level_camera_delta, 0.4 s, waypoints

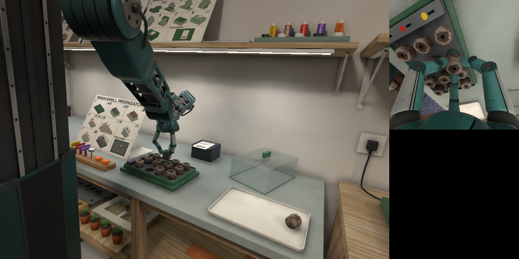R -99 335 933, 0 100 -1, 99 0 11, 29, tips 0 -23 152, 20 11 152, -21 12 152. Base. Camera 421, 2 24 97, 100 -7 0

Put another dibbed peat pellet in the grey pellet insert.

R497512502500496500485t500509496i488493494m510495496 B500500500
